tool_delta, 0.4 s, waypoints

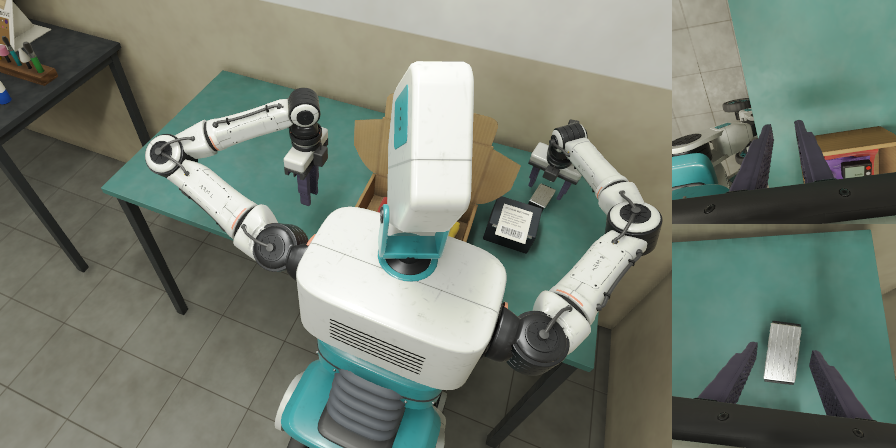R 603 961 918, 21 94 27, 79 0 -61, 71. L -60 840 777, 0 100 0, 41 0 91, 30. Base. Camera 1018, 0 77 63, 100 -1 0

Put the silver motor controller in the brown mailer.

R488500534500500500500 L500500500 B500500500
